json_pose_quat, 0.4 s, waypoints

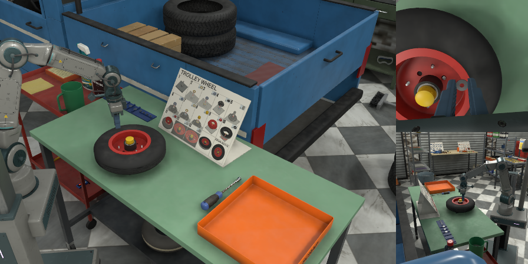R 244 -397 1020, 1 0 -100, 97 23 1, 16. Base. Camera -1163 -579 1939, 82 -9 -57, -10 -99 1
{"arm": {"position": [0.244, -0.397, 1.020], "rotation": [0.003, 0.620, 0.785, 0.002], "gripper": 0.016}, "base": [0.000, 0.000, 0.000]}

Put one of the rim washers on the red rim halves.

{"arm": {"position": [0.186, -0.400, 0.991], "rotation": [-0.001, 0.627, 0.779, 0.000], "gripper": 0.012}}
